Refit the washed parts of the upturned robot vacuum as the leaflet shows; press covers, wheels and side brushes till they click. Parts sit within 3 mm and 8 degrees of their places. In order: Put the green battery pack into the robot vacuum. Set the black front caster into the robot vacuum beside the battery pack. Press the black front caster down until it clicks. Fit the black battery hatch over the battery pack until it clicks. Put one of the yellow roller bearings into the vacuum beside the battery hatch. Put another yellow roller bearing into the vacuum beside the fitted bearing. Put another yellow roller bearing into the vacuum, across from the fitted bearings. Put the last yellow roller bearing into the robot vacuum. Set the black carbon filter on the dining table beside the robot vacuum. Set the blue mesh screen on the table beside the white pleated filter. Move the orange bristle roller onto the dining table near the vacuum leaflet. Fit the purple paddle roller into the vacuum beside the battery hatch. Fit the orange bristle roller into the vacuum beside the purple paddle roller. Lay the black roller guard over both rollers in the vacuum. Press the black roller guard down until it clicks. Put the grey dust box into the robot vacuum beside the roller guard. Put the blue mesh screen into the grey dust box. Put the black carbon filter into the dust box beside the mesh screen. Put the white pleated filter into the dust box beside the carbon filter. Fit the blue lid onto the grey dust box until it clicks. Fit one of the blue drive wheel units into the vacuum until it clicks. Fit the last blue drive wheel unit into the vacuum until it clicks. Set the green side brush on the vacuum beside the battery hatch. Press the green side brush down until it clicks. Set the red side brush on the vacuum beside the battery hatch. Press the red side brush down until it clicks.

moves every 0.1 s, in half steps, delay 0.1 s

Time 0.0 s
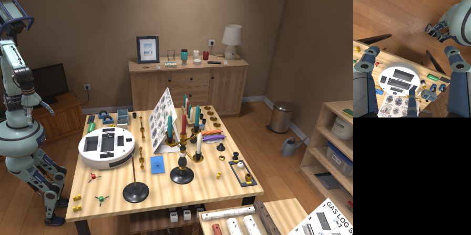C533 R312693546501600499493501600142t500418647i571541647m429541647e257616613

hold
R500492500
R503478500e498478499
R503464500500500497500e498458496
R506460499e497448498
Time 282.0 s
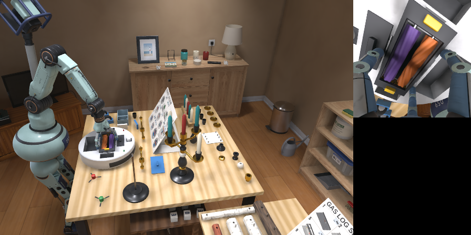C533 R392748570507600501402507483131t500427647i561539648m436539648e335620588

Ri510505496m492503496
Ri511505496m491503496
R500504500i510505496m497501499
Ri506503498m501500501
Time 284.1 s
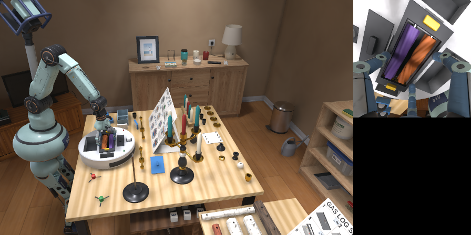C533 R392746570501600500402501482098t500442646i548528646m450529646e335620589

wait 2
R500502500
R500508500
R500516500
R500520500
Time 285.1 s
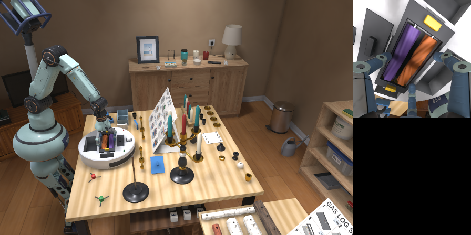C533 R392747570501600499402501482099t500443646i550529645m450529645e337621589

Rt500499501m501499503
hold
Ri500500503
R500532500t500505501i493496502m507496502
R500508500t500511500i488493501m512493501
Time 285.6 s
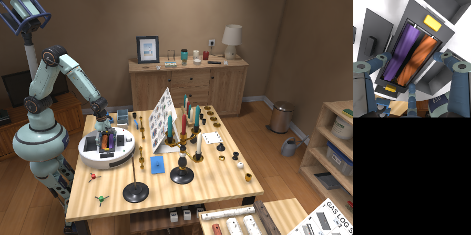C533 R392747570501600500402501482099t500443646i549528646m450529646e337621589

R500480500t500512500
R500464500
R499460502501500498500t500505500
R499476502t500504500i496498500m504498500
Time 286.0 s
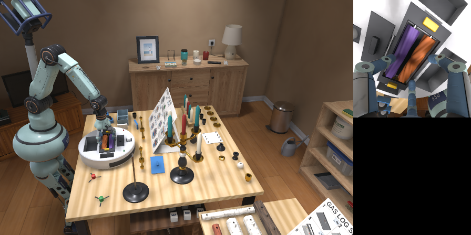C533 R392742570501600500402501482074t500454647i539522647m461522647e332618590

R500490500t500504500i496498500m504498500
Rt500506499i492496499m508496499
Rt500520495i475486492m525486492
Rt500508499i491495498m509495498
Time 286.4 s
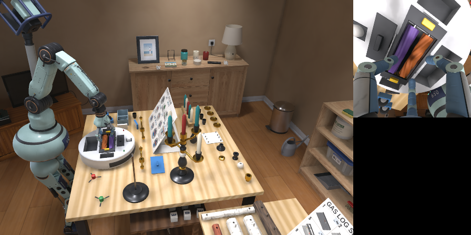C533 R392740570501600500402501482061t500460646i533519646m467519646e332618590

Rt500496501i506503501m494503501
Ri514508504
hold
Rt500500501i501501501m499500501
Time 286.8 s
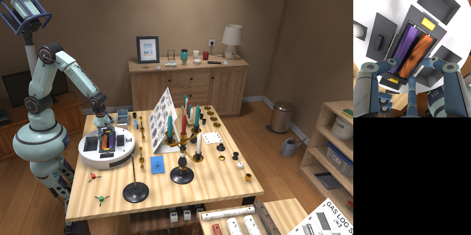C533 R392740570501600500402501482059t500461646i532518646m468518646e332618590

R501500508500494500500t500511500i490494500m510495500
R503498522500484500500i490494500m510495500
R505496539500466500500t500512500i490494500m510494500
R506498551500448500500t500512500i490494500m510494500
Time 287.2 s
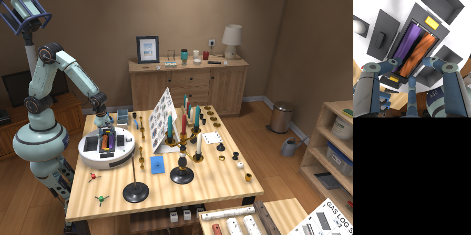C533 R392739573501600500404501473043t500470646i525515647m474515646e331617592

R506502553500438500500t500504499i495497498m505497499
R506504551500436500500t500515493i480489490m519489490
R506502548502436501500t500504499i495497498m504498498
R505502545502436501500t500515494i484490491m517491491
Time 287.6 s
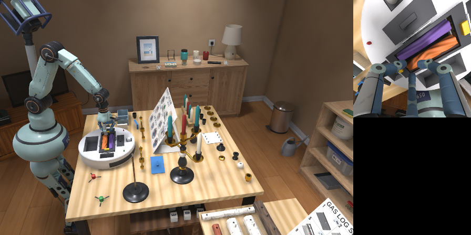C533 R393740583501600500422500437023t500480645i516509644m483510644e332617595

R505504542501436498500t500496504i507504505m494503505
R505504542501434498500t500505498i493496497m507496497
R505502542502434501500t500493504i507505505m493504505
R505502539502436501500t500495503i507504504m494504504
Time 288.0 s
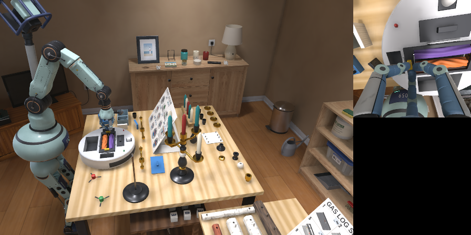C533 R395740594501600500467500406006t500487643i508505642m491505642e333617600

R504504537500436500500t500494503
R503504538500436500500
R504504537502436501500
R504502537503436500500
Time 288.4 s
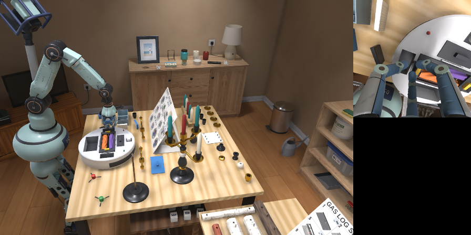C533 R396741603500600500515500401021t500481646i516509647m484509647e334618603

R504502537501434498500
R504502537500436500500
R504502537502436501500
R506502535502436501500
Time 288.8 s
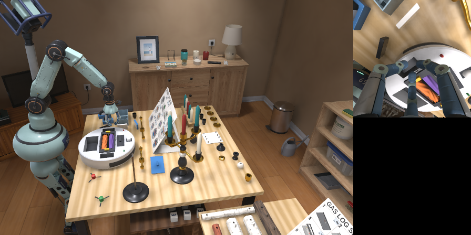C533 R397741611500600500560500420021t500481646i517509647m484510647e335619606

R504504534500434500500
R504504534500436500500
R504502537503436500500
R504502537503436500500
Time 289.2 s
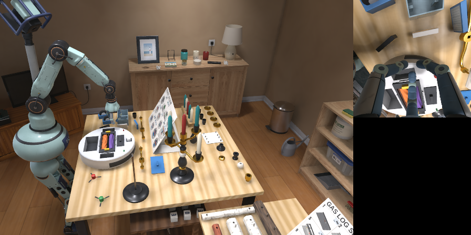C533 R398742618500600499591500458021t500481646i517509647m484510647e336620609

R504502537500434500500
R504504537500434500500
R504504537500436500500
R504502537500436500500
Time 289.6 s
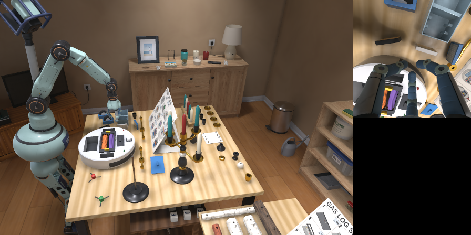C533 R398742626500600500600500506022t500481646i517509647m484510647e337621612

R504502537502434501500
R504504537502436501500
R506504538500436500500
R505502539500434500500
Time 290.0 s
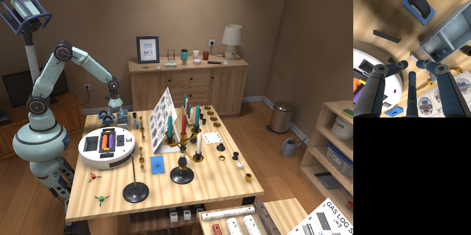C533 R399743635500600499585500552022t500481646i517509647m484510647e338622616

R503504541502434501500
R505504542503436500500
R505504545501436498500
R505506545500436500500
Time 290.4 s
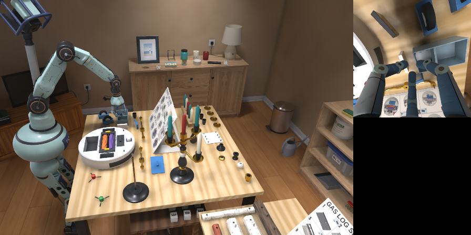C533 R401744644500600500550500587022t500481646i517509647m484510647e340624620

R506508548502436501500
R507510549502436501500
R504514547500442500500
R505518542500452500500
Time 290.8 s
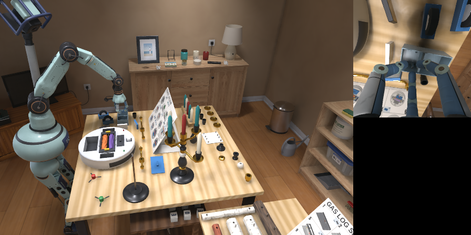C533 R402746654500600500504500600022t500481646i517509647m484510647e342628626

R504518531501468498500
R502518517501484498500
R501514506
R500506503502498501500
